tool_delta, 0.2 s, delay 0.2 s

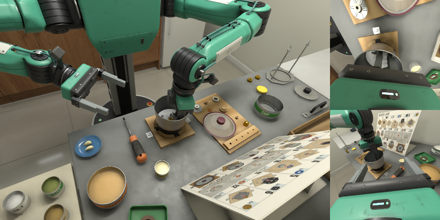R -128 368 382, 94 26 -23, -23 0 -97, 110. L 75 475 406, 0 100 1, 13 0 -99, 15. Base. Camera 550, 4 74 67, 100 -6 0

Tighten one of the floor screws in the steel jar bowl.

R500500500 L500500500500500395500
